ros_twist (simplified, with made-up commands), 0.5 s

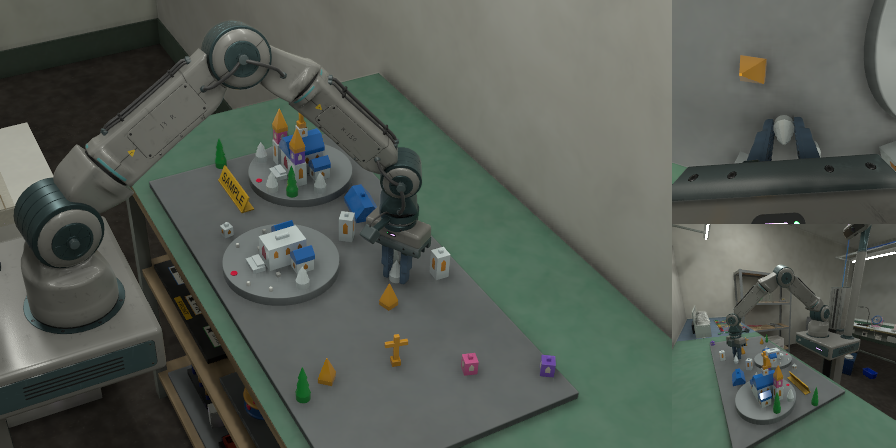R 631 -75 849, 0 0 -100, -51 86 0, 24. Base. Camera -89 -1307 2052, 35 71 -61, 90 -44 0

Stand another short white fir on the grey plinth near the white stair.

twist: {linear: {x: -0.010, y: 0.007, z: 0.057}, angular: {x: 0.00, y: 0.00, z: 0.00}}
gripper: {position: 0.000}
cmd_vel: {linear: {x: 0.000, y: 0.000}, angular: {z: 0.000}}
